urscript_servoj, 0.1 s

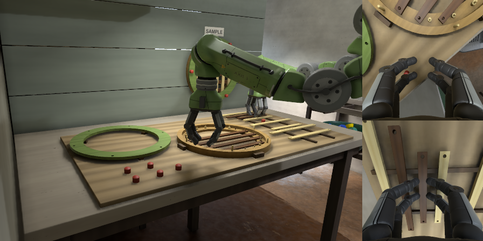R joints 61 17 51 33 136 125 -50, 337 -658 32, 0 0 -100, -58 82 0, 13, tips 18 -13 146, 18 15 146, -18 15 146, -18 -14 146. L joints -24 51 -1 61 123 144 132, 612 -39 91, 0 0 -100, -97 25 0, 24, tips 18 20 147, 18 -20 146, -18 -19 146, -18 20 146. Torso joints 671. Base. Camera 636 739 350, 6 -97 -25, -100 -7 3
servoj([1.0630, 0.2949, 0.8815, 0.5805, 2.3719, 2.1857, -0.8769]) # right
rq_move(230) # right
set_thumb([0.018, -0.013, 0.146]) # right
set_index([0.018, 0.015, 0.146]) # right
set_middle([-0.018, 0.015, 0.146]) # right
set_ring([-0.018, -0.014, 0.146]) # right
servoj([-0.4167, 0.8823, -0.0168, 1.0713, 2.1492, 2.5112, 2.3100]) # left
rq_move(207) # left
set_thumb([0.018, 0.020, 0.147]) # left
set_index([0.018, -0.020, 0.146]) # left
set_middle([-0.018, -0.019, 0.146]) # left
set_ring([-0.018, 0.020, 0.146]) # left
set_torso([0.671])
set_base([0.000, 0.000, 0.0000])

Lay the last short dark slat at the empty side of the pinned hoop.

servoj([1.0629, 0.2975, 0.8836, 0.5777, 2.3691, 2.1899, -0.8794]) # right
rq_move(254) # right
set_thumb([0.018, 0.003, 0.139]) # right
set_index([0.018, -0.009, 0.135]) # right
set_middle([-0.018, -0.009, 0.135]) # right
set_ring([-0.018, 0.009, 0.135]) # right
servoj([-0.4173, 0.8847, -0.0183, 1.0685, 2.1510, 2.5084, 2.3127]) # left
set_index([0.018, -0.019, 0.146]) # left
set_base([0.000, 0.000, 0.0003])
